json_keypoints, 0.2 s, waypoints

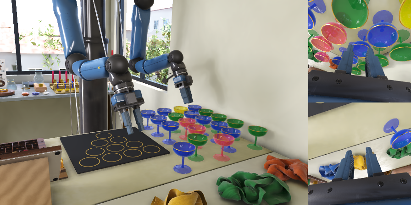R 638 -152 795, 46 7 -88, 11 98 14, 28. L 444 257 806, 45 5 -89, -36 93 -13, 28. Base. Camera 1281 -541 1070, -79 56 -24, 57 82 4
{"right": {"points": [582.8, -161.1, 900.5, 635.7, -175.9, 791.2, 641.0, -128.5, 797.9]}, "left": {"points": [390.1, 251.1, 912.4, 435.8, 279.6, 802.5, 452.9, 234.9, 808.6]}, "base": [0.0, 0.0, 0.000]}

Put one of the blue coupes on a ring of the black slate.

{"right": {"points": [609.0, -118.7, 896.5, 668.1, -133.1, 790.3, 673.8, -85.9, 798.0]}, "left": {"points": [414.4, 272.1, 908.0, 455.4, 302.6, 796.7, 477.6, 260.3, 803.8]}, "base": [-0.1, -0.1, 0.000]}
